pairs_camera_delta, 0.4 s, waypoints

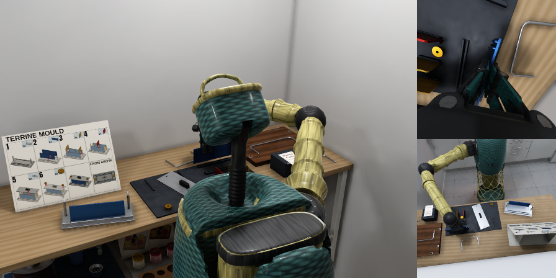R -9 45 2181, -2 90 43, -48 -39 79, 4. Base. Camera 1073, 1 -90 -43

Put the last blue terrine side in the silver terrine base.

position x=-59 y=-10 z=-59 rotation rx=+0.1 ry=+2.1 rz=+0.6 grip=-4 | base forward=+0 left=+0 turn_left=+0.0
